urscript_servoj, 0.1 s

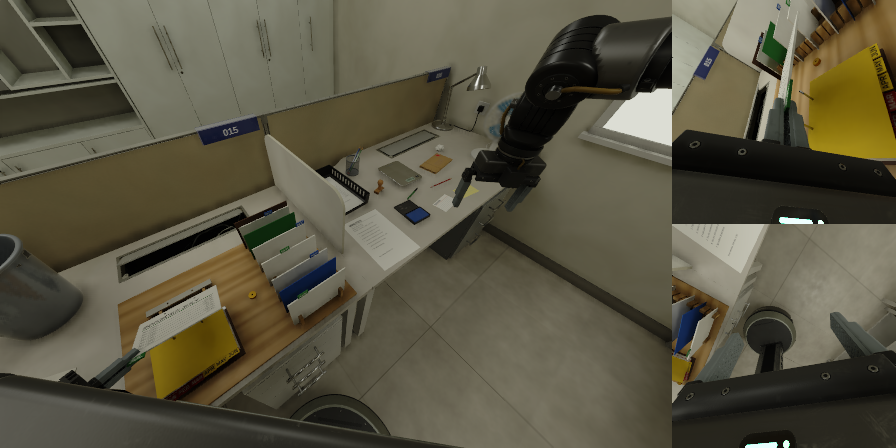R joints 125 28 -126 90 -72 31 147, 570 -285 427, 0 0 -100, 0 -100 0, 110. L joints -44 79 -64 106 83 21 -8, 210 496 182, 92 -29 -25, -34 -32 -89, 4. Torso joints 828. Base. Camera 131 10 775, 68 8 -72, 12 -99 0
servoj([2.1877, 0.4878, -2.2034, 1.5749, -1.2576, 0.5362, 2.5695]) # right
rq_move(0) # right
servoj([-0.7657, 1.3715, -1.1132, 1.8424, 1.4471, 0.3617, -0.1439]) # left
rq_move(247) # left
set_torso([0.828])
set_base([0.000, 0.000, 0.0000])

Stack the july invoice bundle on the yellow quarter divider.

servoj([2.1849, 0.4868, -2.2046, 1.5717, -1.2561, 0.5351, 2.5679]) # right
servoj([-0.8143, 1.1864, -1.0066, 1.7051, 1.4615, 0.4614, -0.2703]) # left
rq_move(254) # left
set_torso([0.829])
set_base([0.000, 0.000, -0.0001])
